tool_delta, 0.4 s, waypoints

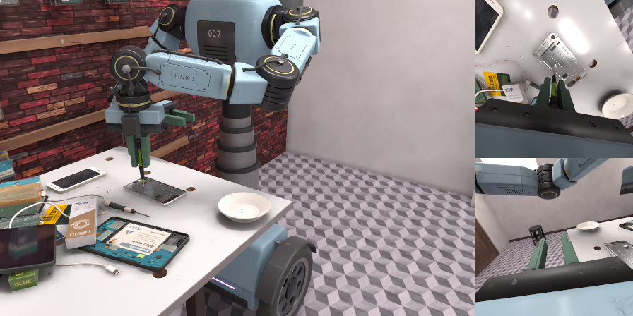R -136 308 980, 84 0 -54, -54 1 -84, 28. L -212 339 777, 0 100 1, 100 0 -6, 14. Camera 427, 0 39 92, 100 0 0

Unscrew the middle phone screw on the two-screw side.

R500500500500500500501 L500502505500500595486
